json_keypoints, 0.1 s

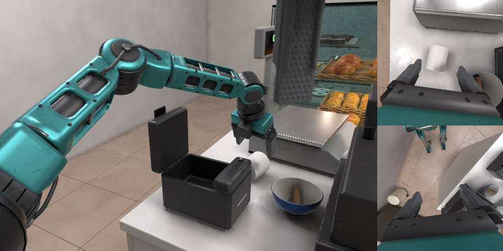R 346 20 417, 0 0 -100, 0 100 0, 94. L 564 570 120, 30 35 -89, 57 -81 -13, 88. Camera 220 -125 472, 20 91 -36, 97 -23 -3
{"right": {"points": [345.8, 19.4, 537.5, 345.9, -37.4, 417.4, 345.9, 76.6, 417.6]}, "left": {"points": [527.6, 528.3, 226.7, 594.5, 526.4, 113.4, 532.7, 614.1, 127.0]}}

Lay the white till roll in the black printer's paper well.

{"right": {"points": [345.9, 19.4, 537.5, 346.0, -37.4, 417.4, 345.9, 76.6, 417.6]}, "left": {"points": [522.5, 536.5, 226.2, 588.2, 535.7, 111.8, 529.7, 626.5, 130.0]}}
